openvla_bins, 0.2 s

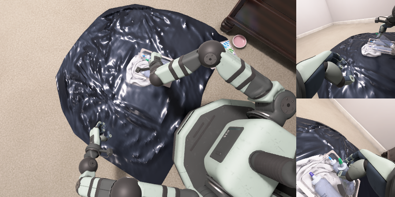R 13 -197 1013, -23 7 97, 22 -97 12, 14, tips 12 21 105, 12 58 105, 5 37 58, -8 35 52. L -187 142 888, 49 -18 85, 53 84 -12, 10, tips 14 -23 91, 15 -56 91, 5 -37 63, -8 -34 56. Camera 1122, -1 -13 -99

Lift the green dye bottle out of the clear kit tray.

142 129 102 128 131 121 0 128 128 128 128 128 128 128 128 128 128 128 128 128 128 128 128 128 128 33 128 128 128 128 128 128 128 128 128 128 128 128
